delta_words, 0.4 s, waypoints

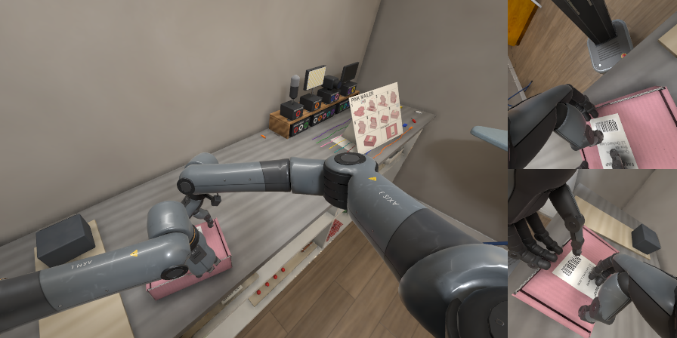R -171 578 391, 26 96 7, -88 26 -39, 53, tips 17 13 123, 27 83 125, 6 81 125, -16 81 121. L -162 561 296, -26 77 58, -63 -59 50, 26, tips 17 -24 124, 25 -64 125, 6 -69 125, -15 -72 121. Base. Camera 1476, 0 65 76, 100 0 0

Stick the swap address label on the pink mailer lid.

R right 2 down 13 tipright 2 open 9t500500500i500504500m500512503r500500500 L left 35 up 25 near 24 tipnear 6 ccw 20 tipright 5 close 6t500496500i500499500m500503500r501506500 B500500500
